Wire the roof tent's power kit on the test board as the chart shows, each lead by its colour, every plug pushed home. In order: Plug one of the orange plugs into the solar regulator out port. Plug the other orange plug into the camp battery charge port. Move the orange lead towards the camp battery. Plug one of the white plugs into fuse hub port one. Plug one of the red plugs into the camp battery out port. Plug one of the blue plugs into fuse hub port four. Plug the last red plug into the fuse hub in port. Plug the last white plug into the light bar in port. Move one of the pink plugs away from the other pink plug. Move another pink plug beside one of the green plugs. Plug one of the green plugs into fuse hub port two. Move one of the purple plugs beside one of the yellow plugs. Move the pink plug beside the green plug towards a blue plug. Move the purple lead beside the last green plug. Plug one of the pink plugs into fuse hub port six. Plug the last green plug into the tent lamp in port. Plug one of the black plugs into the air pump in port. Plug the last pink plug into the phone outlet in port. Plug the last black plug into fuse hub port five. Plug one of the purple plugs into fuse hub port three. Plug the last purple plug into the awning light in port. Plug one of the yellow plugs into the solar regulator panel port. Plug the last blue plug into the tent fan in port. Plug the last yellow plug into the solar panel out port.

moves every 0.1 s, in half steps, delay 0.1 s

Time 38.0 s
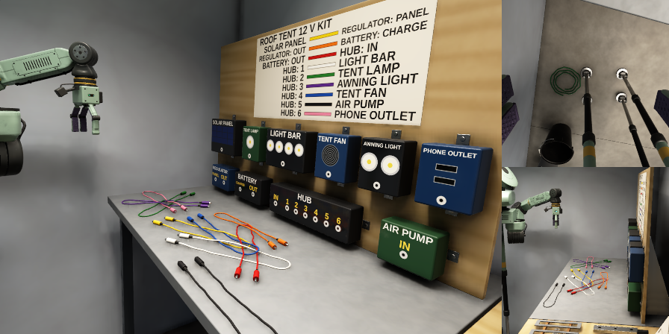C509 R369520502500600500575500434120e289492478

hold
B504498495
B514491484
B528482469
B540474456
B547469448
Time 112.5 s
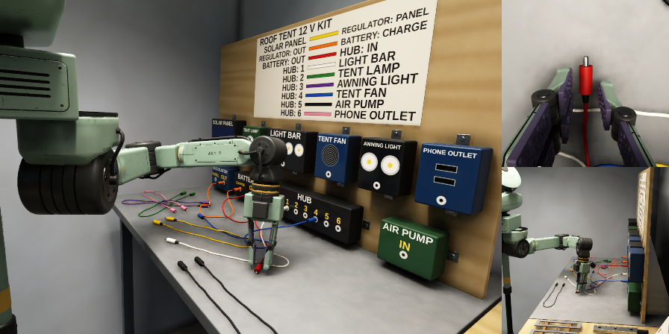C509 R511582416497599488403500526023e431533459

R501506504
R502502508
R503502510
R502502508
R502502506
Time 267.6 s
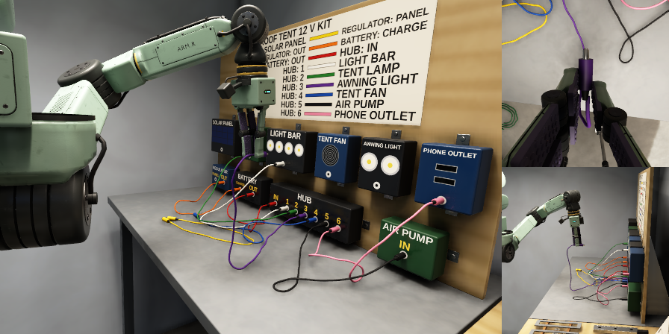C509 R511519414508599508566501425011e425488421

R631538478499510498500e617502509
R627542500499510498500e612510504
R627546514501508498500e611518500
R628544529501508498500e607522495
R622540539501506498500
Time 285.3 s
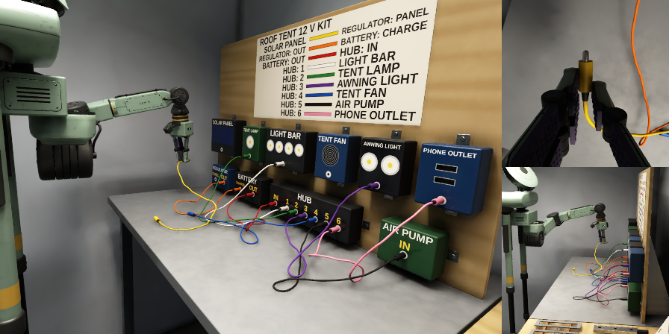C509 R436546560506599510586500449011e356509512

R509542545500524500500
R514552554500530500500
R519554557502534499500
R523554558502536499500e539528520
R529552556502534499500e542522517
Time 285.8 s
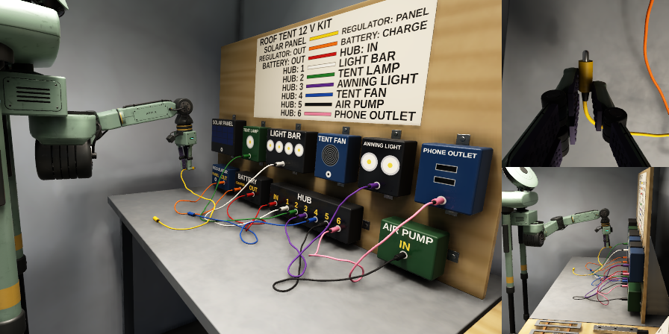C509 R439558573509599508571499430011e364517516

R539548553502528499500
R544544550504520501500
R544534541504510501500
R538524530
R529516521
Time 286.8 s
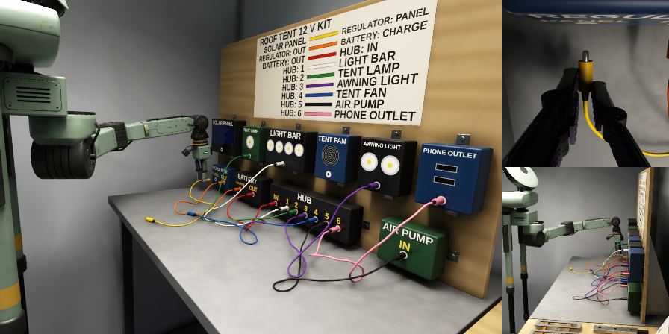C509 R452571587510599507557500418011e381523521

hold
hold
hold
hold
hold
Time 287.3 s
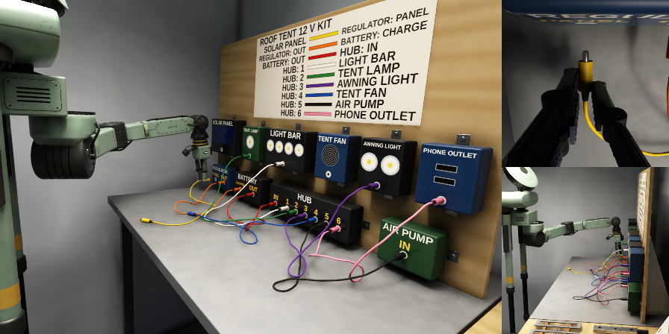C509 R452571587510599508557500418011e381523521

hold
hold
hold
hold
hold
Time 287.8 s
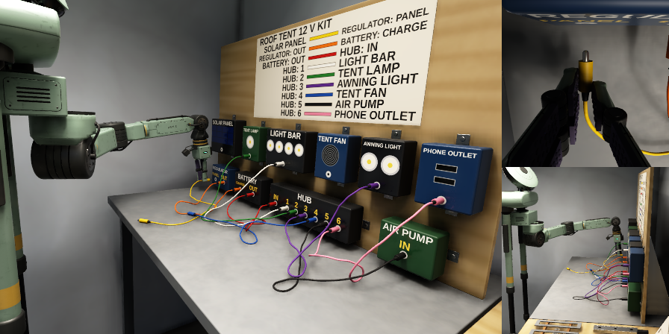C509 R452571587510599508557500418011e381523521

hold
hold
hold
hold
hold
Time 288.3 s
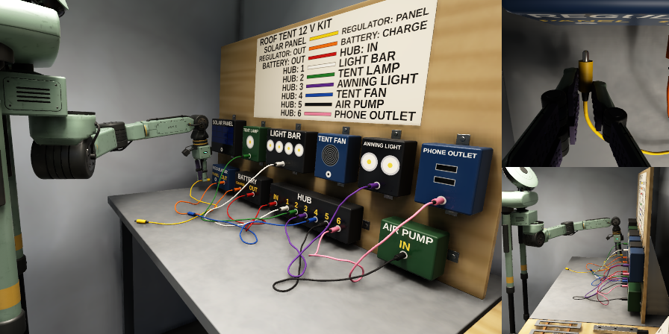C509 R452571587510599508557500418011e381523521

hold
R507500504498500501500
R514500511
R519500513
R516500512
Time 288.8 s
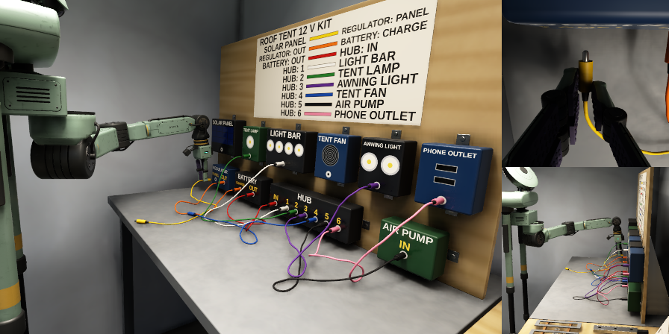C509 R454571589510599506557500418011e385522522

R515498510
R513498509
R513500509501500498500
R512502507e511494501
R513502509503500495500
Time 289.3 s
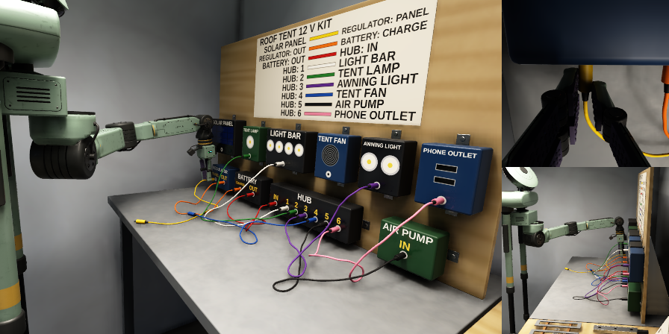C509 R457570591510599506557500418011e390522522

R513500509505500494500
R513500509505500494500
R513500509505500494500
hold
hold
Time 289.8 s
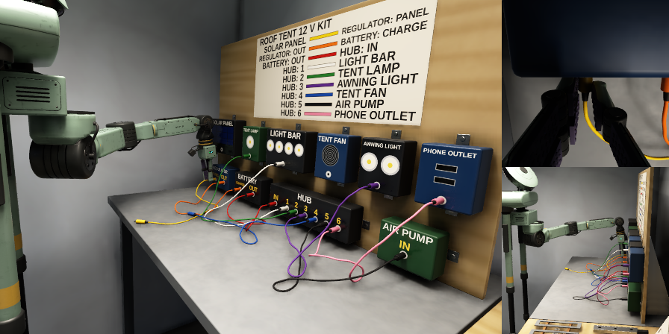C509 R458571592513599508557499418011e389522522

R503500503
R500500500500500500512
hold
hold
hold
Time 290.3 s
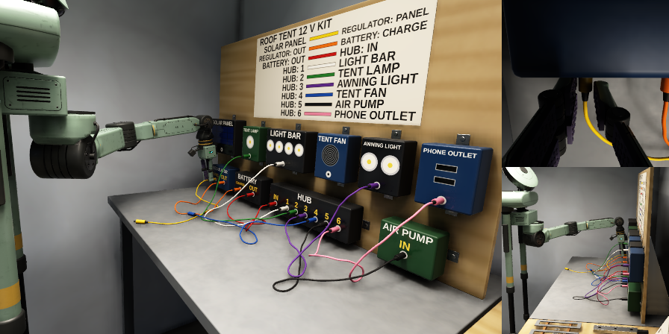C509 R458571592513599508557499418022e389522522

R498498499
R489486493500500500500
R477474486502498499530
R450466467502494499500
R426466447500486500500e394484479
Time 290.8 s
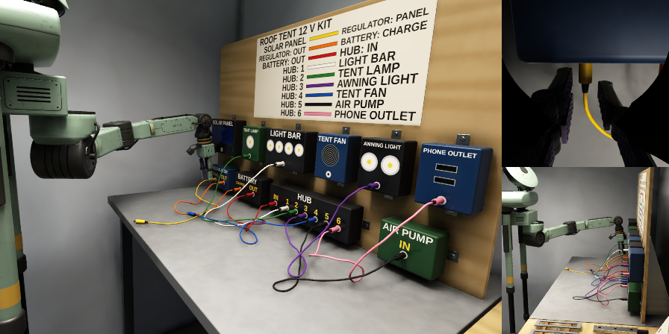C509 R455567590513599509558500419027e381521521

R415476431498470501500e383484470
R416484421498456501500e385488463
R431496414496446501500e404494464
R447500412496440501500e421494465
R471504409496440501500e446494474
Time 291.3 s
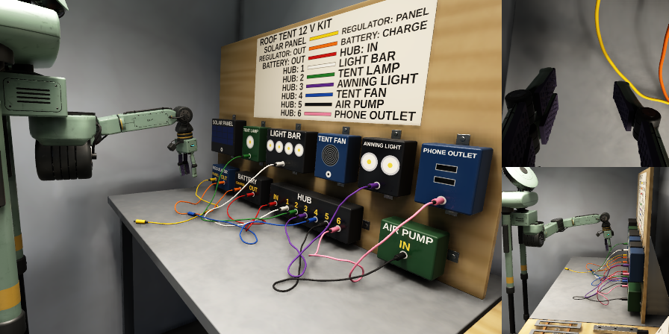C509 R436563571509599513582500443053e354518512

R489508407496438501500e465492481
R509510405496438501500e485488490
R521510410496438501500e499486498
R529510414496438499500e516484506
R535510414496436499500e524482510
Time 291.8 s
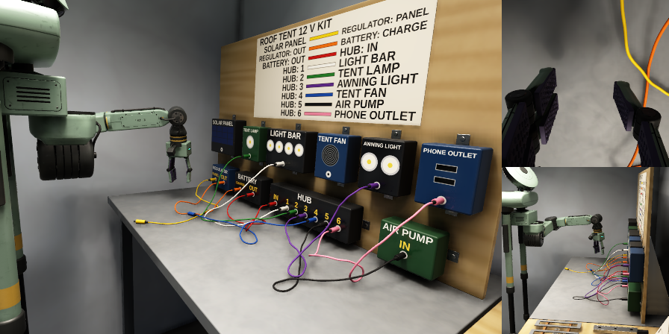C509 R436564547501599515600500494053e350515510

R539510415496438499500e536484514
R541510415496438501500e542480517
R541512415498440501500
R545510412498438501500
R546510409498442499500
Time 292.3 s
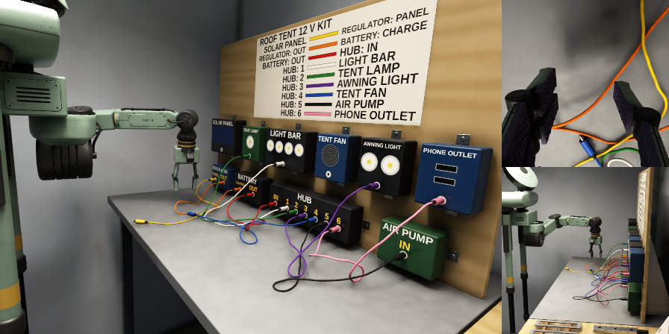C509 R445567528494599512591500542053e358511513

R547512407498444499500e557482516
R541510415498454499500
R535508427498464499500
R524506449498480499500
R516504468500492500500
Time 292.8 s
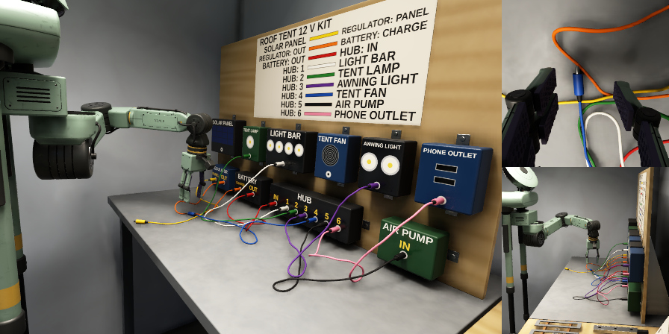C509 R456569506490599508563500577053e373507517

R508502485500498500500
hold
hold
hold
R502510501497500497470
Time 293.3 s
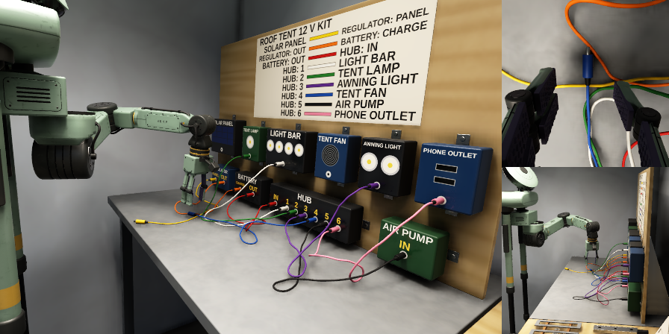C509 R458570501490599507560500580053e376507518

R504522501493498492500
R504536501490498486500
R504542501489498484500
R502542501493498490500
R500534500496500495500e487520500
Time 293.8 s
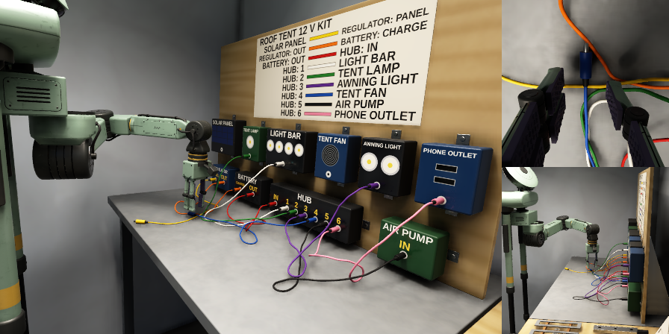C509 R459576501498600501559500580035e371514518

R500522500
R499514498
hold
R500502500
hold
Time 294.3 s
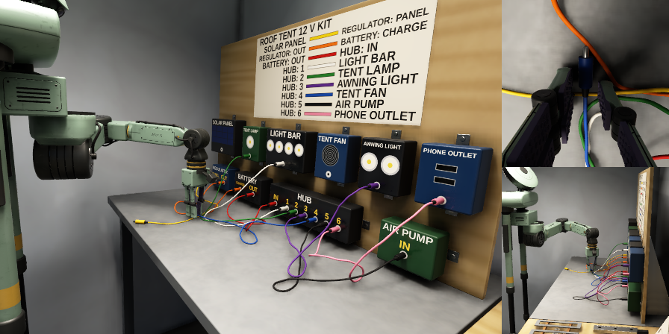C509 R459582501500600500560500580024e370518518

hold
R500502500500500500490
R500502500500500500490
R500502500500500500490
R500502500500500500490
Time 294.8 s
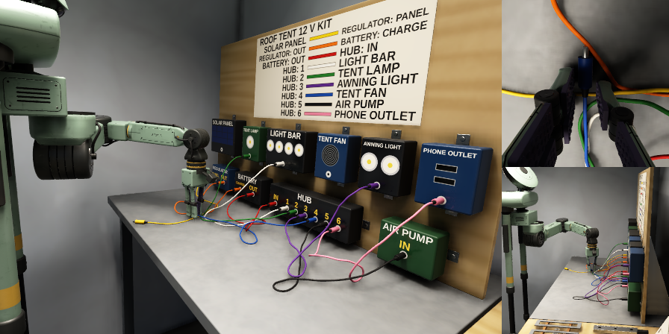C509 R459582501500600500560500580013e370518518

R500500500500500500493
R500500500500500500494
R500500500500500500494
R500500500500500500494
hold
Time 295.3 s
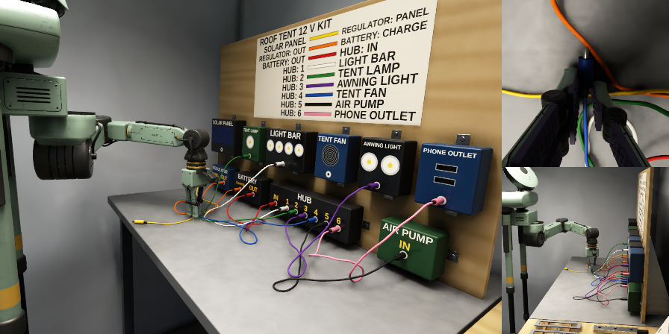C509 R459582501500600500560500580011e370518518

hold
hold
R500484500
R500462500
R500426500500510500500
R498400499501522502500e504454493
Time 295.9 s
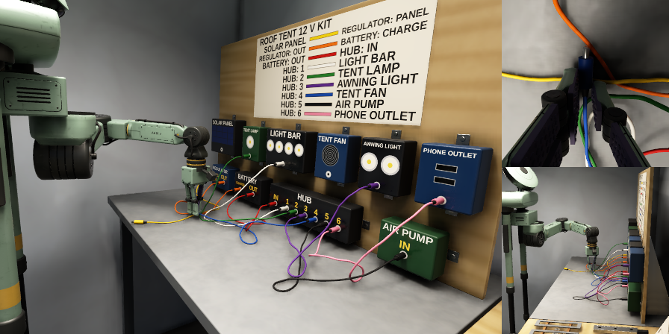C509 R459577501501600500560500580011e369515518

R496382493501532502500e505444490
R494384481501536504500e510446491
R490390459501542504500e512452490
R487404437503544503500
R494424416502546501500
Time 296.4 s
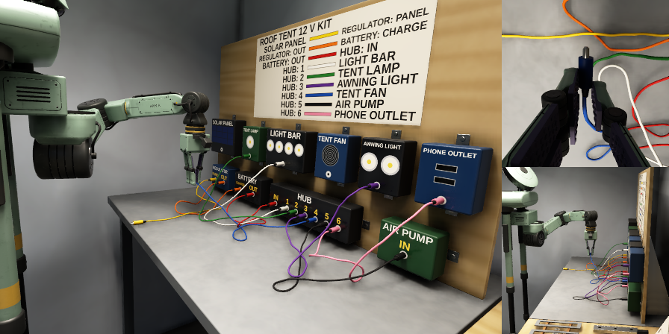C509 R457551497499600501579500561011e371504516

R507442404501548502500
R527458400501550504500
R546464403502550501500
R562468406502550501500
R571470410502550499500e617464486
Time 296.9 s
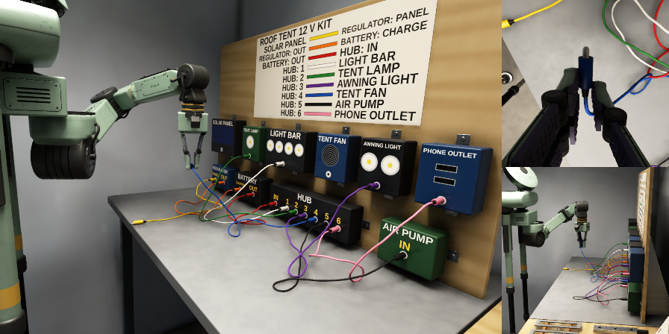C509 R461536474499600505597500523011e386495515

R575474415502550499500e617468478
R577476421502550499500e613478473
R583478423501552498500e615486466
R588482432503550497500e608490462
R599488441503550497500e606496456
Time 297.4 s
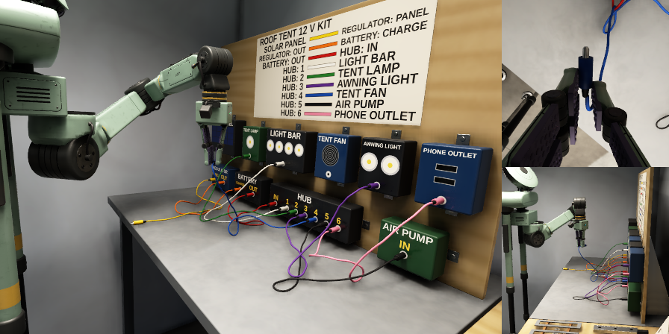C509 R481529453501600507598500478011e416488509

R608496455503548497500
R613508475501546496500
R618514490501546496500
R621520506503544495500e569526465
R622524516503540495500e561526465
